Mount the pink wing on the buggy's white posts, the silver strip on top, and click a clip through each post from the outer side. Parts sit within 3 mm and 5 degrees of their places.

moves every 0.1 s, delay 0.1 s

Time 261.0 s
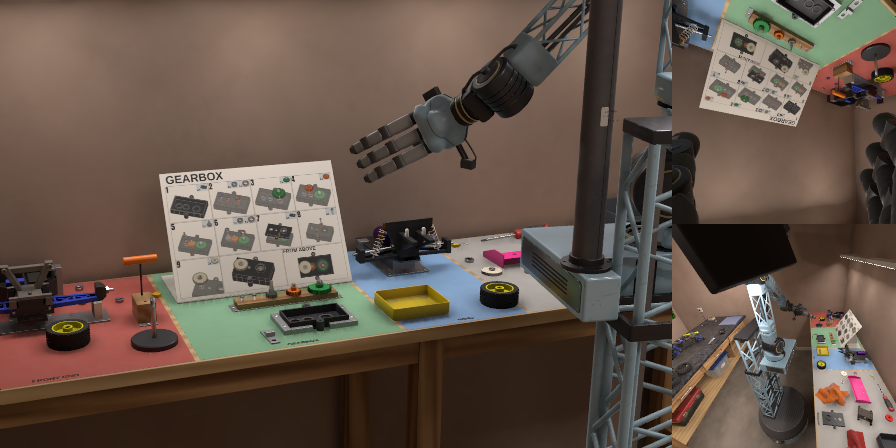C517 R529610739435554554438504421152t500408676i530590678m500590678r470590678e659494710

hold
R500502500
R500509500e500509500
R500517500e501518500
R500524500e499522500
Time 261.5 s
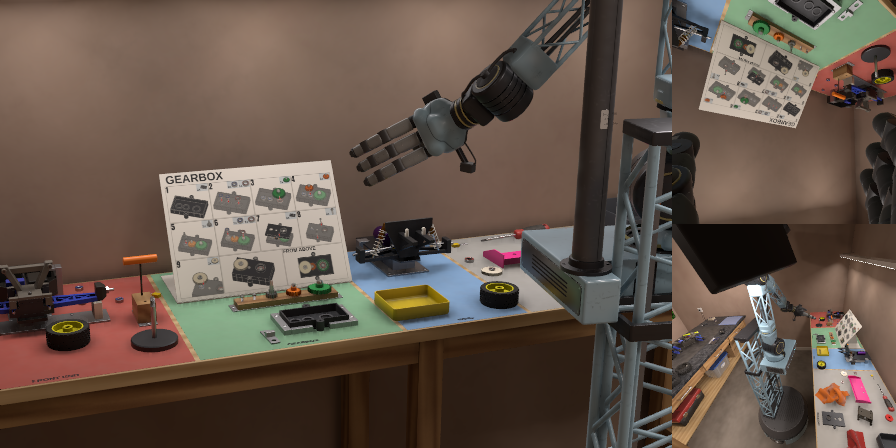C517 R529613739435554554438504421152t500408676i530590678m500590678r470590678e658495710

R500525500e496521500
R500524500e498521500
R500522500e499521500
R501520500e501521500
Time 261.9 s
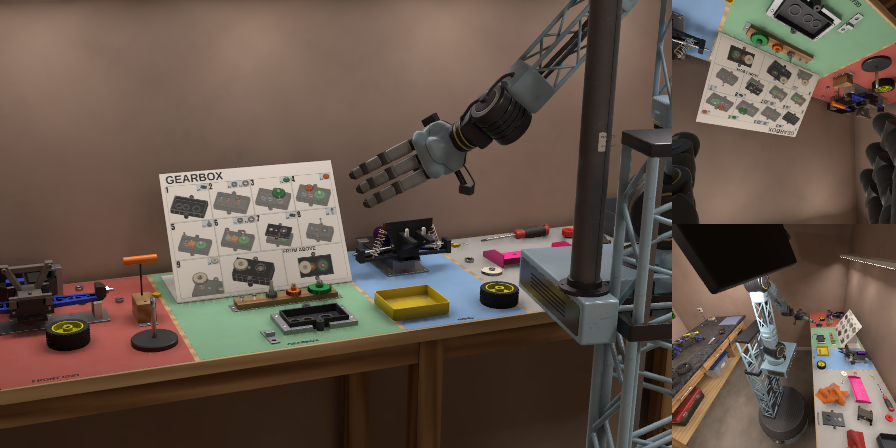C517 R529623738435554554438504421152t500408676i530590678m500590678r470590678e657505710

R500516500e504521500
R500509500e507517500
hold
R501500500
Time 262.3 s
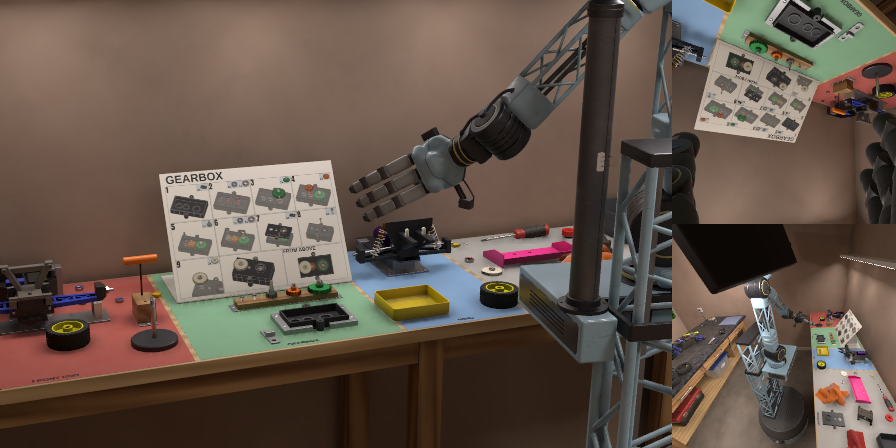C517 R529629738435554554438504421152t500408676i530590678m500590678r470590678e659513710

hold
hold
R500501503499501500500
R498503516496506502500t500503500i500497500m500497500r500497500
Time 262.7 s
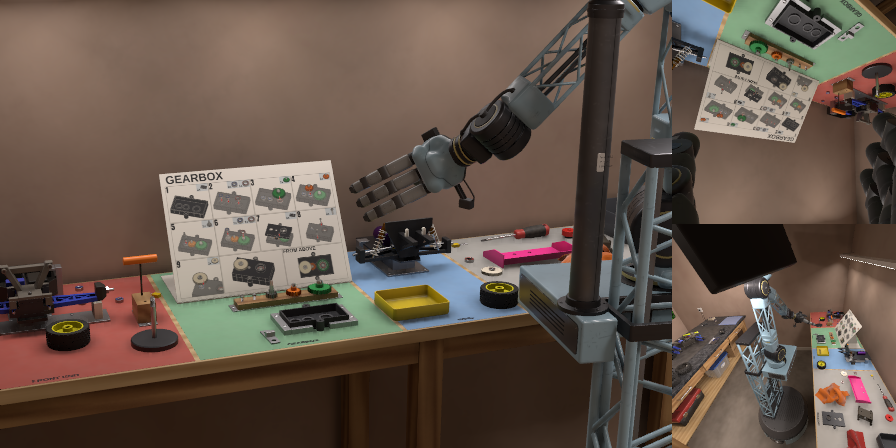C517 R529629739435554554438504422152t500408676i530590678m500590678r470590678e659514710

R496506531492513505500t500507500i500493500m500493500r500493500
R496513547486520506500t500510500i500490500m500490500r500490500
R499519557481525507500t500511500i500489500m500489500r500489500
R504523562478529508500t500509499i500489499m500489499r500489499
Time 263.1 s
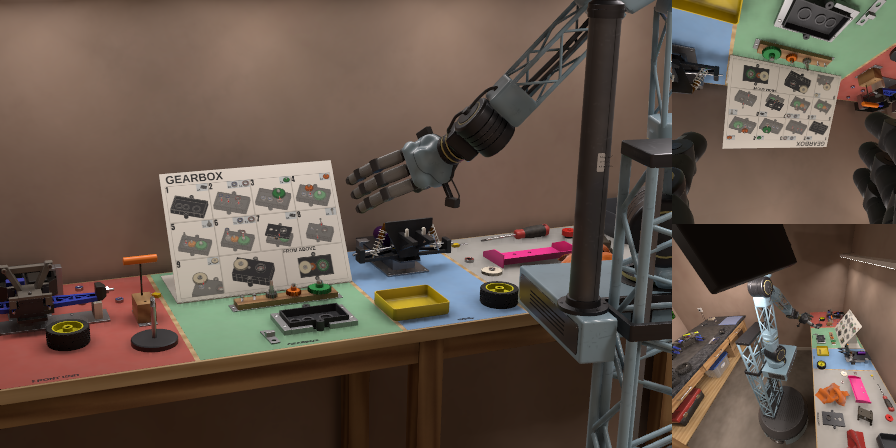C517 R528633754444559559422488438142t500416677i530581679m500581679r470581679e653514711

R509526562476530509500t500508499i500489499m500489499r500489499
R514527561476531509500t500506500i500490500m500490500r500490500
R518526559476531509500t500506500i500490500m500490500r500490500
R519523552478529508500t500507500i500489500m500489500r500489500
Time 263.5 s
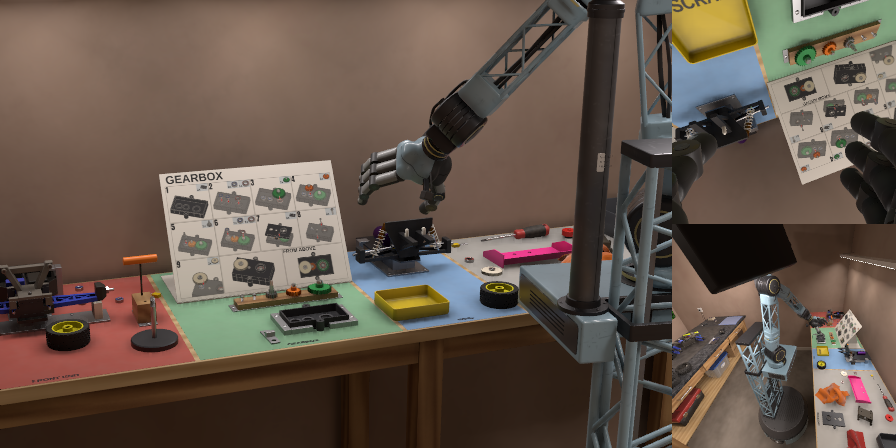C517 R533645781462573557408463487120t500425676i530568678m500568678r470568678e641514717

R520519545481527507500t500508499i500488500m500488500r500488500
R521517541483526507500t500509499i500488500m500488500r500488500
R522515539484525507500t500509499i500488500m500488500r500488500
R524514538485525507500t500509500i500488500m500488500r500488500
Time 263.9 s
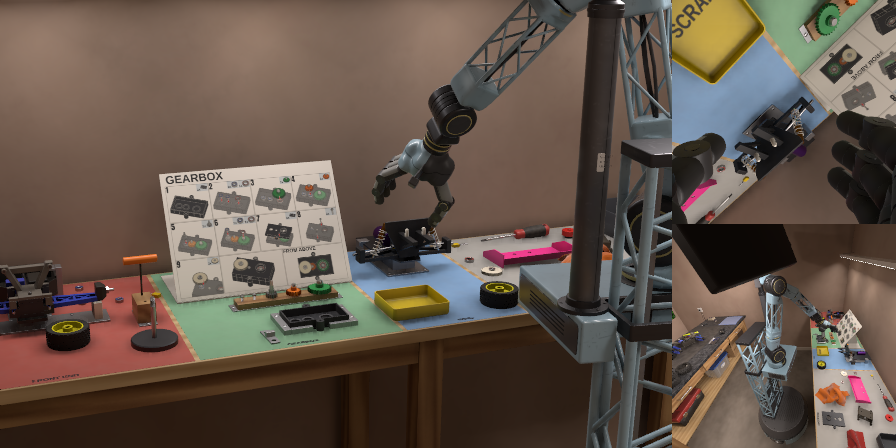C517 R542654800474585547418455536097t500434676i530555678m500555678r470555678e634516724

R525513537486525507500t500510500i500488500m500488500r500488500
R527511537486526508500t500511500i500488500m500488500r500488500
R529511537486526508500t500511500i500488500m500488500r500488500
R533509539487527508500t500510500i500488500m500488500r500488500
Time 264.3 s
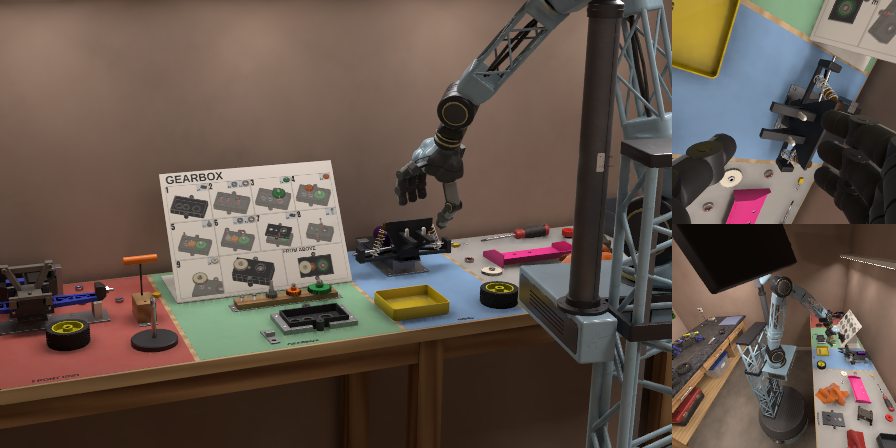C517 R553659816481591536444459572073t500444676i530541678m500541678r470541678e631517733

R537509541487530508500t500511500i500488500m500488500r500488500
R541508544487532508500t500512500i500488500m500488500r500488500
R546508545487532508500t500512500i500488500m500488500r500488500
R550506545488533508500t500512500i500495500m500495500r500495500
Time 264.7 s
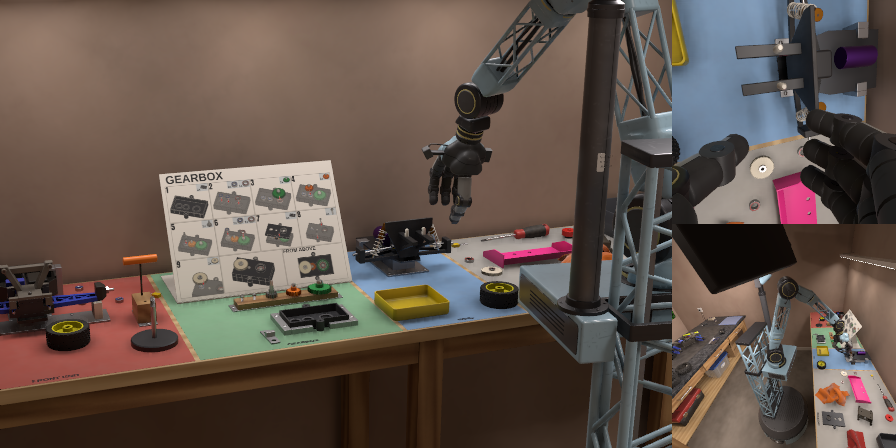C517 R572663836483596524493474596044t500458676i530525678m500525678r470525678e632520747

R553505544491532508500t500512500i500495500m500495500r500495500
R554504542493531507500t500512500
R555504539494529505500t500512500
R557503538496528504500t500501500i500498500m500498500r500498500
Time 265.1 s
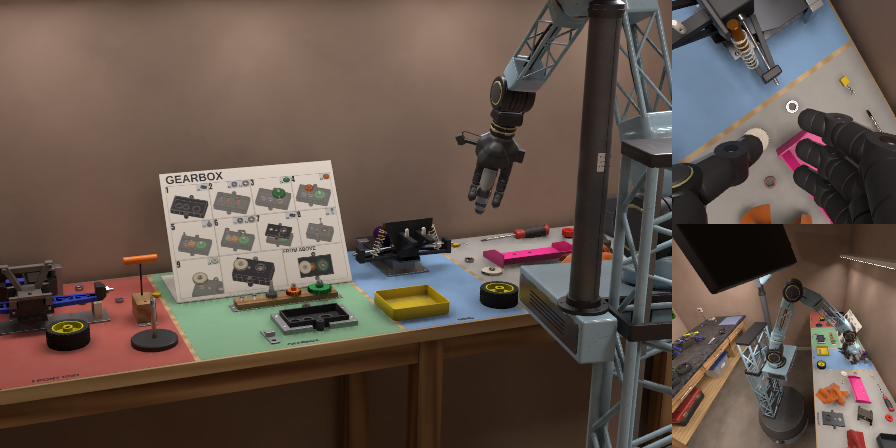C517 R593665852483596520535487593028t500469676i530521678m500521678r470521678e635522755

R558505535497527503500t500508497i500495498m500495498r500495498
R559507532498526503500t500502500i500500499m500500499r500500499
R560511529499526503500t500504500i500501500m500501500r500501500
R560514525499525503500t500502501
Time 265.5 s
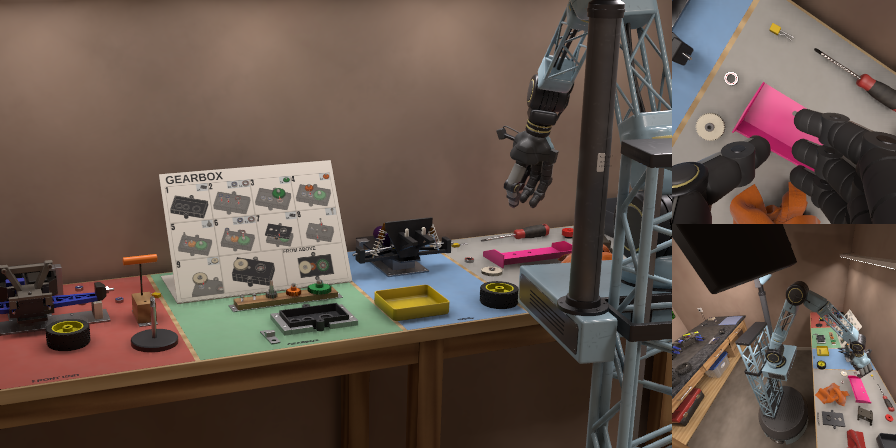C517 R618668867486597521569494572019t500475675i530518677m500518677r470518677e638525763

R558517520499524503500t500503499i500499500m500499500r500499500
R554519516499521502500t500511496i500494498m500494498r500494498
R546518511499518502500t500501500i500501500m500501500r500501500
R535516507500514501500t500503500i500499500m500499500r500499500
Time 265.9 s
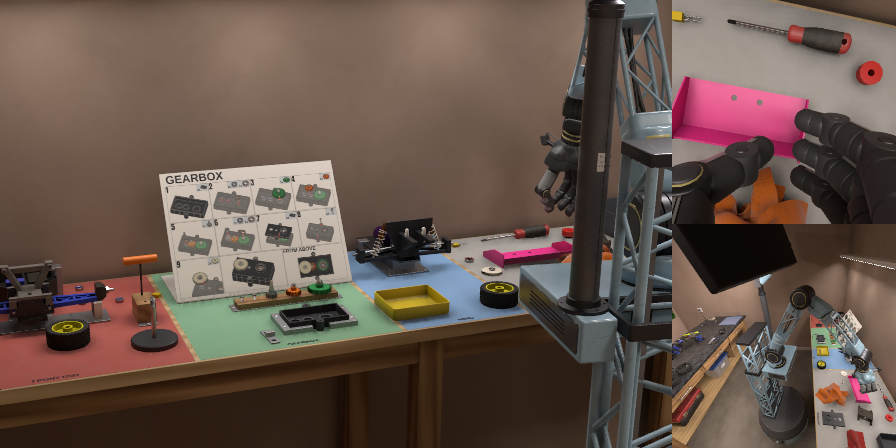C517 R642675875489597523589499545013t500481674i530517677m500517677r470517677e643529772

R520516503500508500500t500496502i500504501m500504501r500504501
R508514501500503500500t500497502i500502501m500502501r500502501
R502509501
R501503500
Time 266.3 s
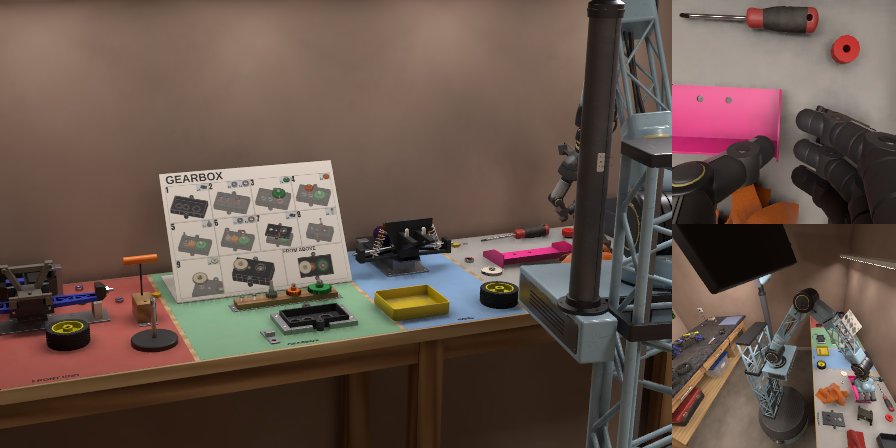C517 R650682876491597524594500535017t500479675i530520678m500520678r470519678e645532778

hold
R500500500
hold
hold
R495509505492500497500
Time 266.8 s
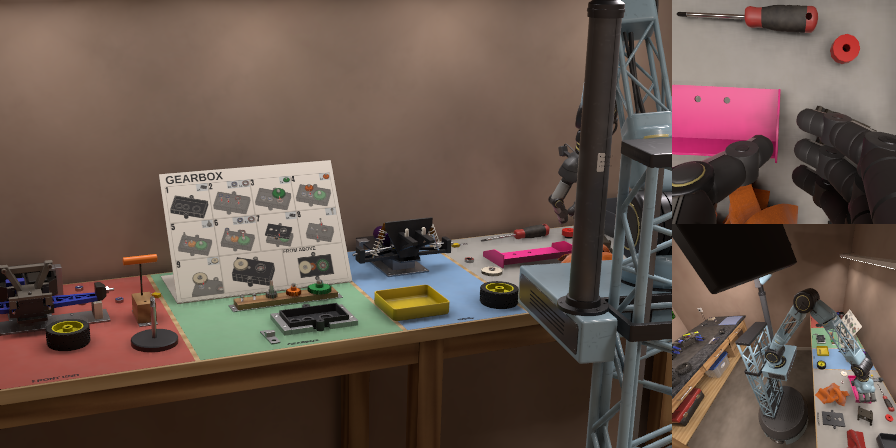C517 R650682876491597524594500535019t500478676i530520678m500520678r470520678e645533779

R490520510485500494500
R487529513483500493500
R491530510486500494500
R496528505492500497500
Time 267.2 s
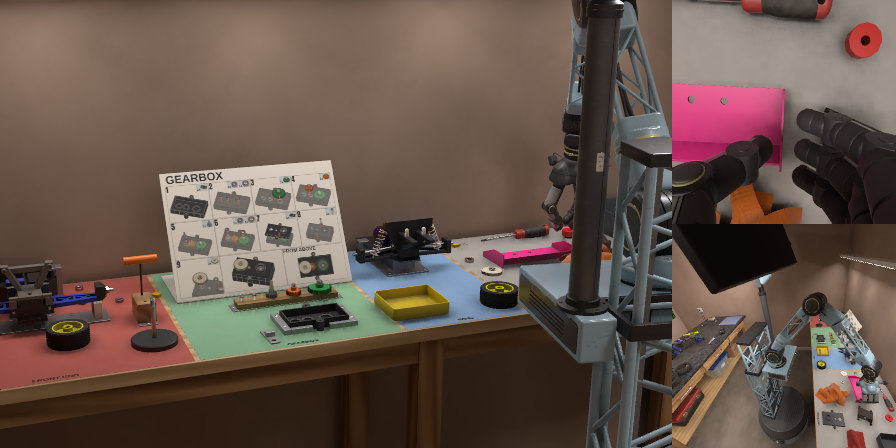C517 R647689879497600507594500535019t500478676i530520678m500520678r470520678e636541790

R498526502497500499500
R500519500
R500513500
R500507500
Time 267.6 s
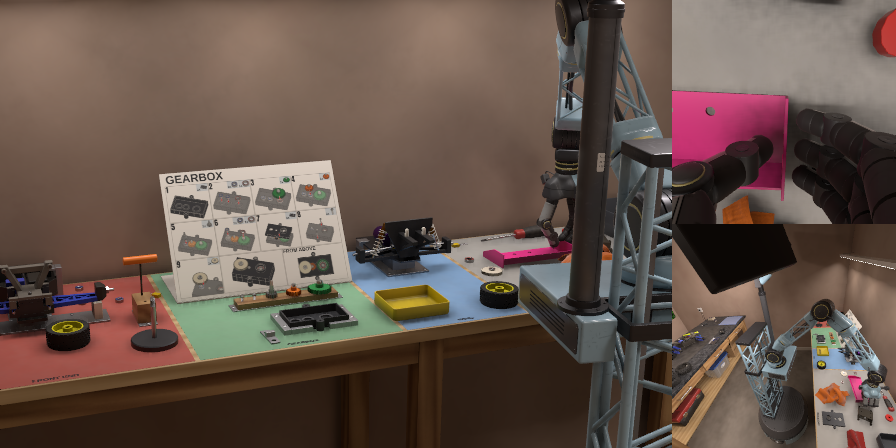C517 R646700881500600500594500535019t500478676i530520678m500520678r470520678e632550799

hold
hold
hold
Rt500502500i500499500m500499500r500499500
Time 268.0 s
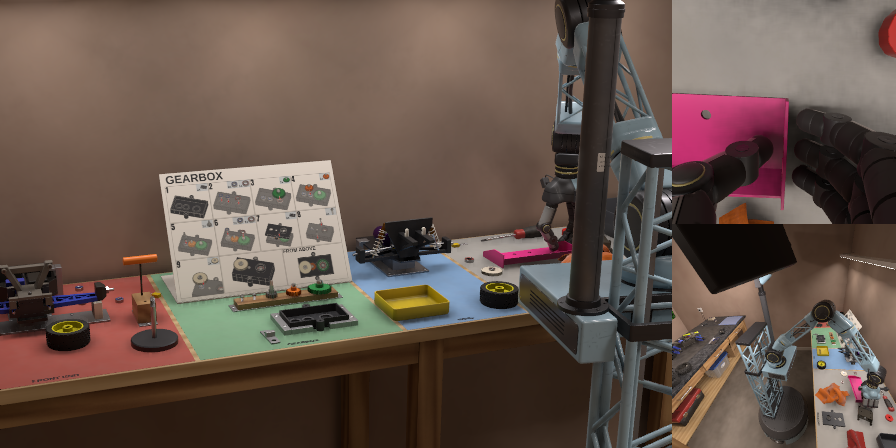C517 R646702881500600500594500535019t500478676i530520678m500520678r470520678e632551800

Rt500506500i500495500m500495500r500495500
hold
Rt500506500i500495500m500495500r500495500
Rt500506500i500495500m500495500r500495500
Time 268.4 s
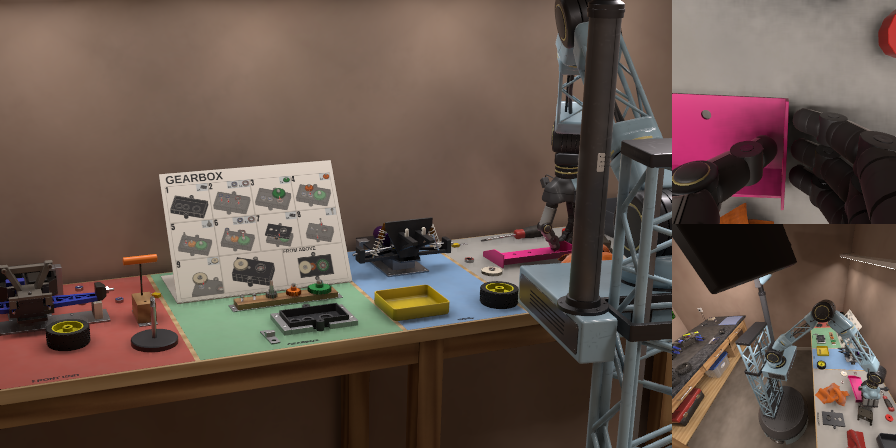C517 R646702881500600500594500535011t500482676i530516678m500516678r470516678e632551800

Rt500506500i500495500m500495500r500495500
Rt500506500i500495500m500495500r500495500
Rt500505500i500495500m500495500r500495500
R500498499t500501500i500499500m500499500r500499500
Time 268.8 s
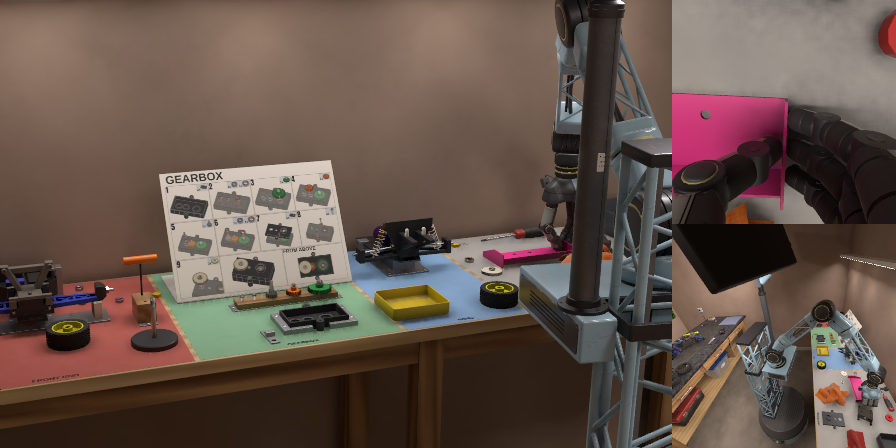C517 R646702881500600500594500535001t500487676i530511678m500511678r470511678e632551799

R500487499t500509496i500496498m500496498r500496498
R500475500t500518491i500492496m500492496r500492496
R500470500t500524486i500488494m500488494r500488494
R500474500t500523487
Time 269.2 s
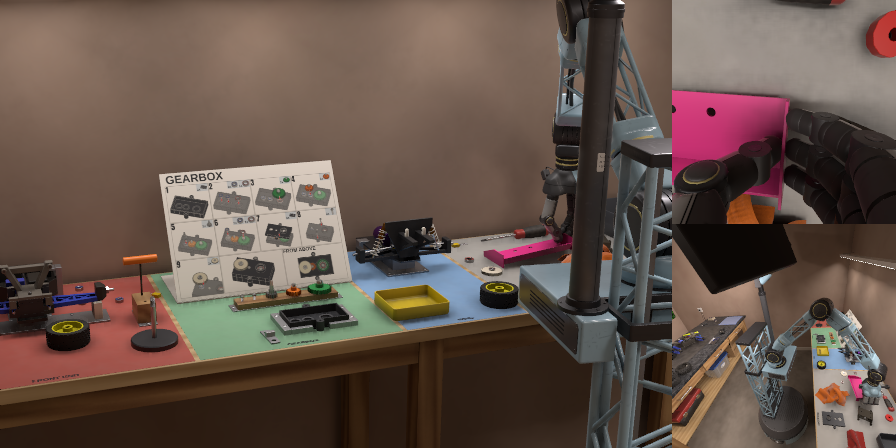C517 R646695880500600500594500535000t500489676i530510678m500510678r470510678e632548797

R500484500t500523487i500488495m500488495r500488495
Rt500523488
hold
Ri500492497m500487494r500491496
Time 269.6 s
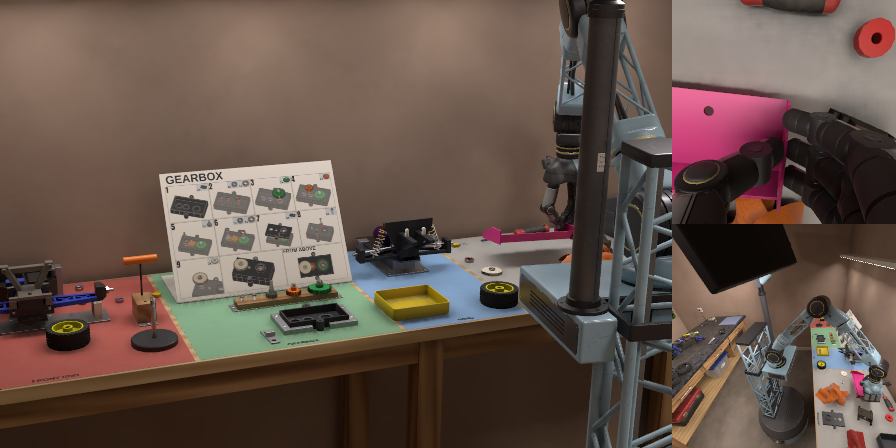C517 R646689880500600500594500535000t500490675i530507676m500510678r470508677e632545793

R500497500
R497484498
R493470494501500500500
R485462485505500501500
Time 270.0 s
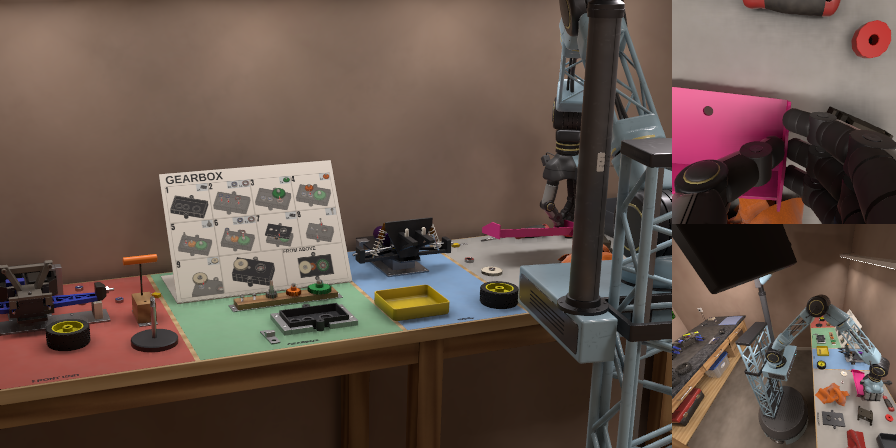C517 R645683880500600501594500535000t500490675i530507677m500510678r470508677e632541789

R477461478510499502500
R472466472513499503500
R469473468514499504500
R466478466514499505500
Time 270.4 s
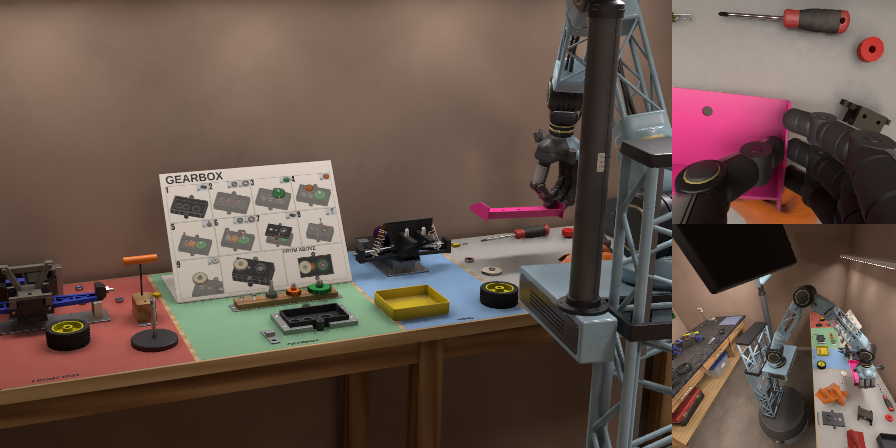C517 R635670871497599516593497536000t500490675i530507677m500510678r470508677e633530772

R461481463512499505500
R455484461508498505500
R451488461502498504500
R450492462498498503500
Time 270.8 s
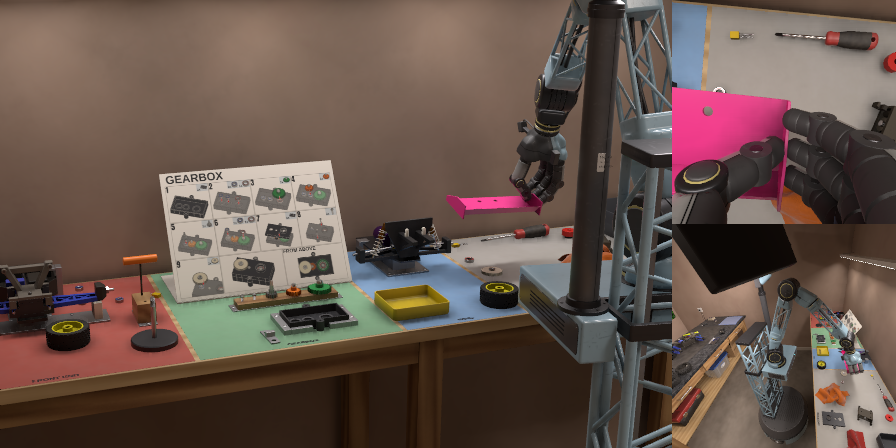C517 R617662855490594531593497537000t500490675i530507676m500510678r470508677e636520750

R449494463494498501500
R449496463491498498500
R449498465489498495500i500493497m500486493r500491497
R451500468489499494500
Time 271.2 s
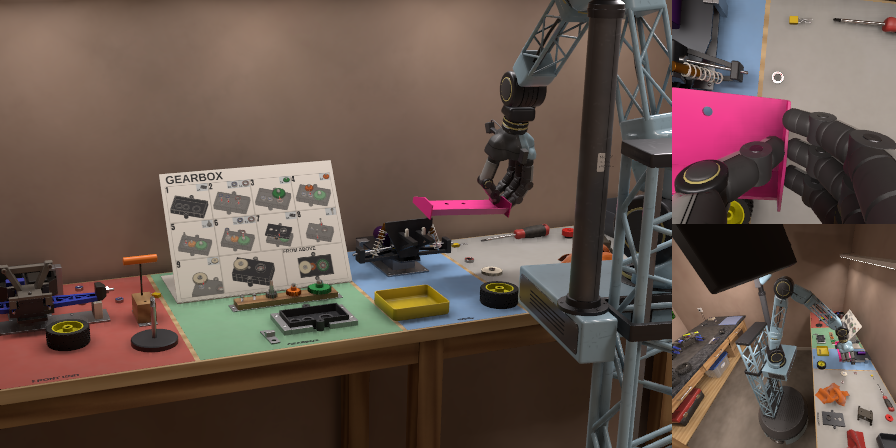C517 R595660839491597523592499540000t500490675i530507677m500510678r470508677e634518740

R457503472491499494500
R465505477493499495500
R475507483496500497500
R485508489498500499500
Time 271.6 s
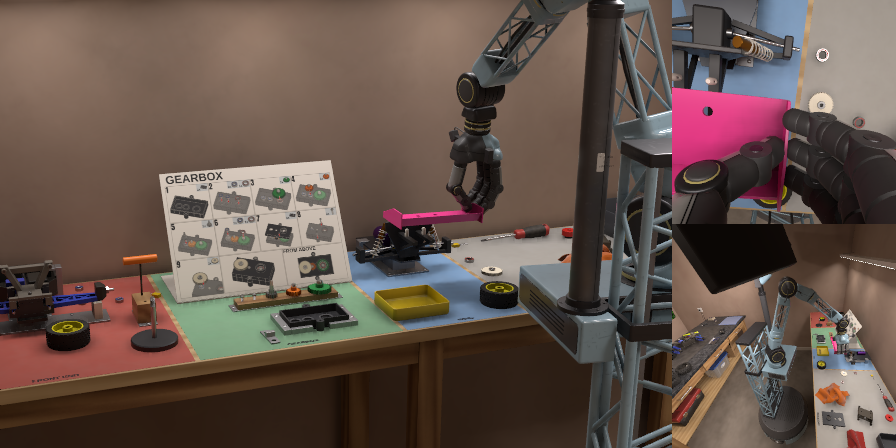C517 R578661827499599512591496541000t500490675i530507676m500510678r470508677e625520740

R493506494
R497503498
hold
hold
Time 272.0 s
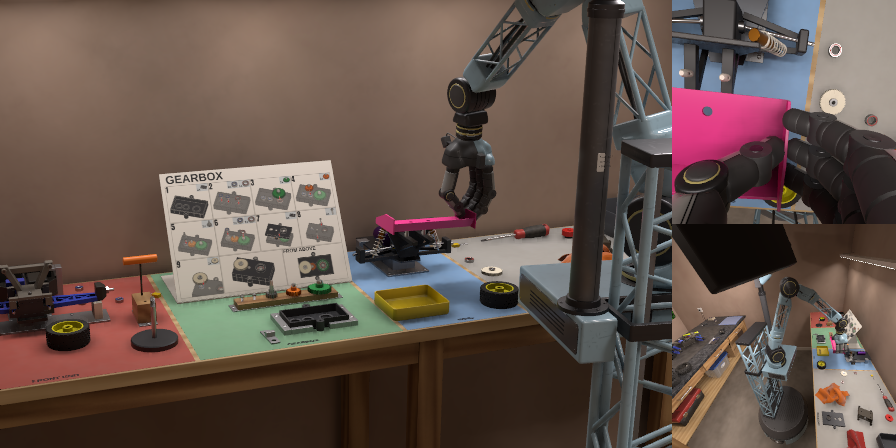C517 R575664825499599511591496541000t500490675i530507676m500510678r470508677e622521741

hold
R499502507500500500500
R496504515501500499500
R495506519501500498500
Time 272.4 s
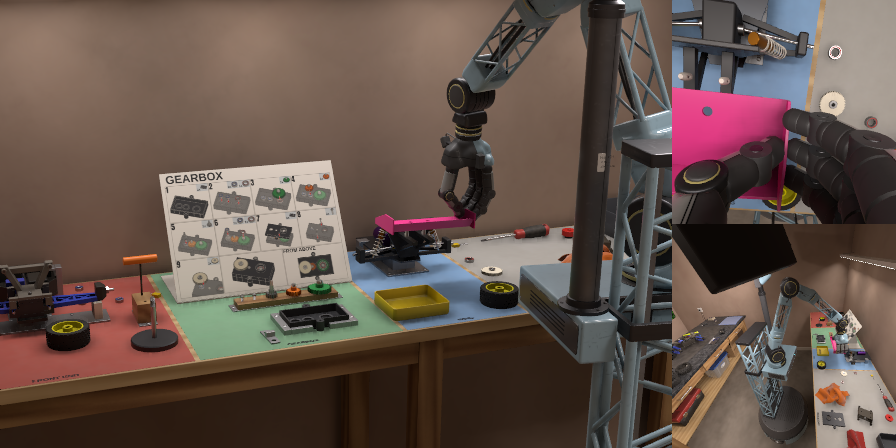C517 R574664827500599511591496541000t500490675i530507676m500510678r470508677e621521742

R496507518501499498500
R498508512i500494498m500485493
R499509505501500500500
R500507501
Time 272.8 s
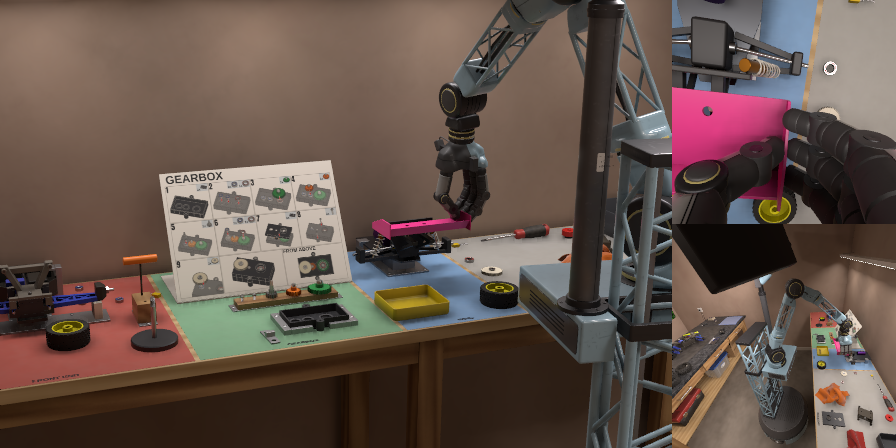C517 R573668833502599512591493542000t500490675i530507677m500510678r470508677e615524747

R500504500
R500502500
R499501499
R500501500
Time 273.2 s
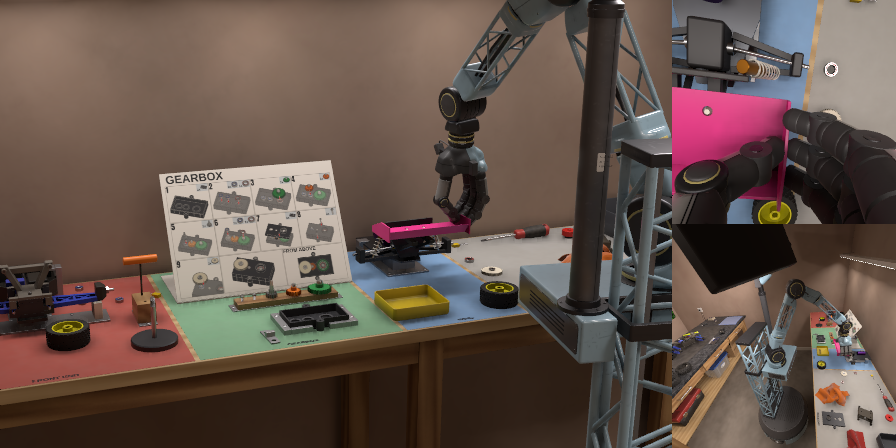C517 R573670833502599513591493542000t500490675i530507677m500510678r470508677e614525748

hold
R501501501
R501501500
R501501499
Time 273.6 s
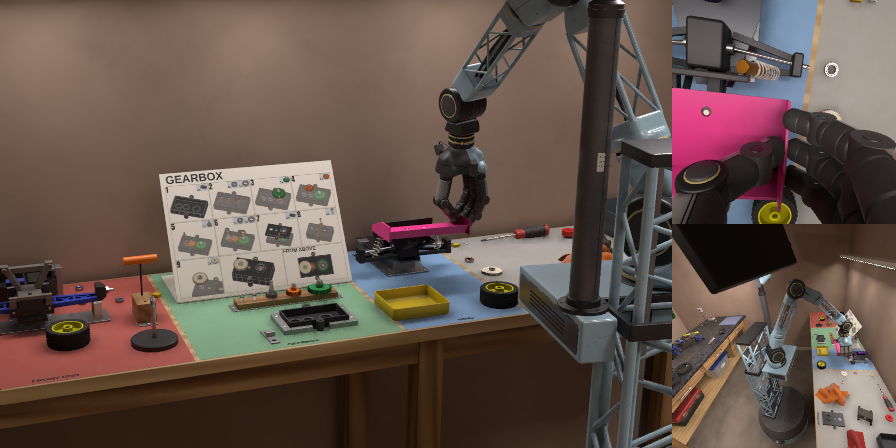C517 R573670834502599513591493542000t500490675i530507677m500510678r470508677e614525748

R500501498
R500502499
R500502500
R500503501
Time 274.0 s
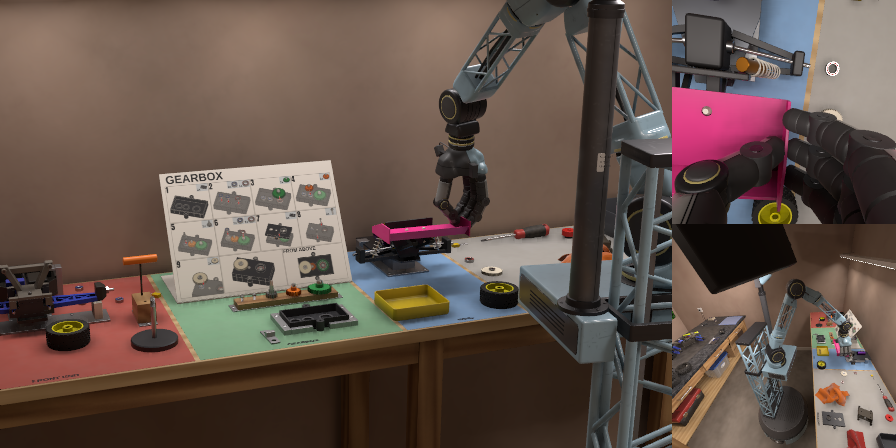C517 R573671833502599513591493542000t500490675i530507677m500510678r470508677e614525748

R500504500
R500504500i500494498m500484492r500492497
R500504500
hold
